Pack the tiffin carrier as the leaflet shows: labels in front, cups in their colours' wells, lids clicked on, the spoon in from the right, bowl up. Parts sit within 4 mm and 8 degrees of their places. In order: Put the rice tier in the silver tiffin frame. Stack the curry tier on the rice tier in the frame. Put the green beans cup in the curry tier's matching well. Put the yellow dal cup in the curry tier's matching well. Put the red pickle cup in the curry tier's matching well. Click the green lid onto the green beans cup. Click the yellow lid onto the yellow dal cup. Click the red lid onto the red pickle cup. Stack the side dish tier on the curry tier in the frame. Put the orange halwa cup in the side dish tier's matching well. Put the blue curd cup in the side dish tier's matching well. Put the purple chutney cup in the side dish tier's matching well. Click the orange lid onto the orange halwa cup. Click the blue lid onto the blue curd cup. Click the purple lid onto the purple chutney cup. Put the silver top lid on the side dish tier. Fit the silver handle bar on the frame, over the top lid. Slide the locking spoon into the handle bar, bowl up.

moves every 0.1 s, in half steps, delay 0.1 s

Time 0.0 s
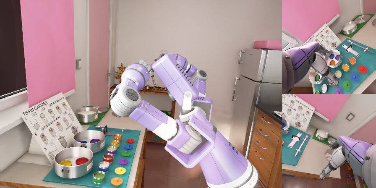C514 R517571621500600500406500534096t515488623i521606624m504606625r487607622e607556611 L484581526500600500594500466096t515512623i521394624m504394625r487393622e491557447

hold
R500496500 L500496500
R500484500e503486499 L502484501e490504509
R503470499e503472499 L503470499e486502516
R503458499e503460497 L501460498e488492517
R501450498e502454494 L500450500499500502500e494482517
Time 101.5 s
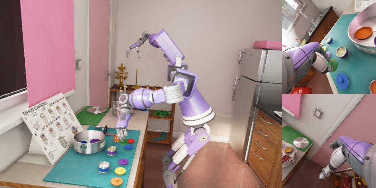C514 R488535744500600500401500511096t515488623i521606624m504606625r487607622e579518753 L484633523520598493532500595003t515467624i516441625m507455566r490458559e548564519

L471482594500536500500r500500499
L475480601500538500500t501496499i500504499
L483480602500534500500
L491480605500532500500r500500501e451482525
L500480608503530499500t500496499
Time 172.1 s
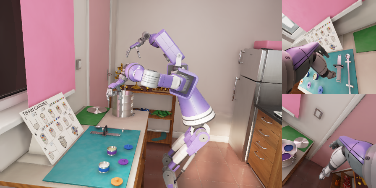C514 R488535744500600500401500511096t515488623i521606624m504606625r487607622e579517753 L463597588505600492590499543039t515490625i515416626m506457574r490460566e519549538

L498520397496486499500e551514456
L500520398496486499500e552524461
L500520398496486499500e551526463
L502522397496486499500
L504522398496484499500
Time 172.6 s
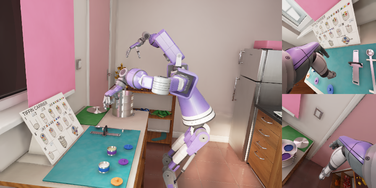C514 R488535744500600500401500511096t515488623i521606624m504606625r487607622e579517753 L462602560507599490584499554039t515490625i515416626m506457574r490460566e533556526

L505524396494484498500
L503524399496486499500
L503526399497488497500
L503530399497488497500
L503532399496488499500
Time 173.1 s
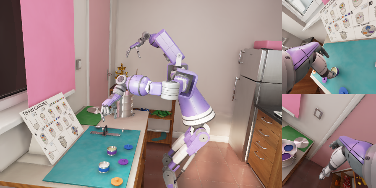C514 R488535744500600500401500511096t515488623i521606624m504606625r487607622e579517753 L464609532512599488576499565039t515490625i515416626m506457574r490460566e544560520

L505532402496488499500
L505534402496488499500
L503536401496490499500
L503538401496490499500
L503542401496488499500
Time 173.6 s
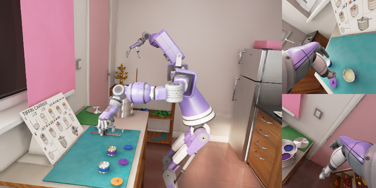C514 R488535744500600500401500511096t515488623i521606624m504606625r487607622e579517753 L465619504516598487568499573039t515490625i515416626m506457574r490460566e549563519

L502544403496490499500
L501546407496490499500e477498507
L500550415498490499500e464502513
L498550427498490499500
L499552460496494499500
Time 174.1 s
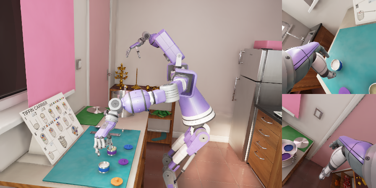C514 R488535744500600500401500511096t515488623i521606624m504606625r487607622e579517753 L466632479519597487560499580039t515490625i515416626m506457574r490460566e544564521

L498540487
L498522499
hold
L499500502
hold
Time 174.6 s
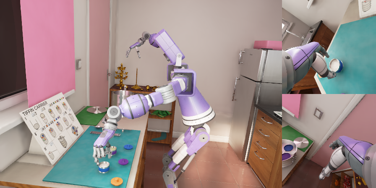C514 R488535744500600500401500511096t515488623i521606624m504606625r487607622e579517753 L466638475520597485559500581039t515490625i515416626m506457574r490460566e539567523

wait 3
L500514500502498501500t500502500i500498500
L500530500
L500534500
L500528500
L502516501
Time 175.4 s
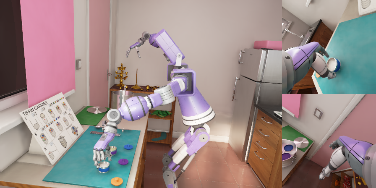C514 R488535744500600500401500511096t515488623i521606624m504606625r487607622e579517753 L466643475520597486558499581041t515492625i515414626m506457574r490460566e538568524

L500506500
hold
hold
Lt500498500i500502500
Lt500492500i500507500
Lt500489500i500511500
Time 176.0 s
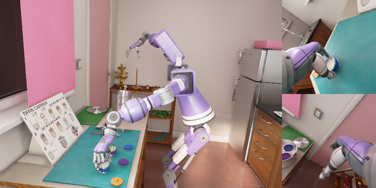C514 R488535744500600500401500511096t515488623i521606624m504606625r487607622e579517753 L466646475520597486558500581040t515491625i515415626m506457574r490460566e537569524

Lt500498500i500502500
Lt501491499i501508499m500500498r500500498
Lt501483497i501516497m500500497r500500497
Lt501479496i502520496m500500497
Lm500500497r500500497
Lt501478496i502523496m500500497r500500497
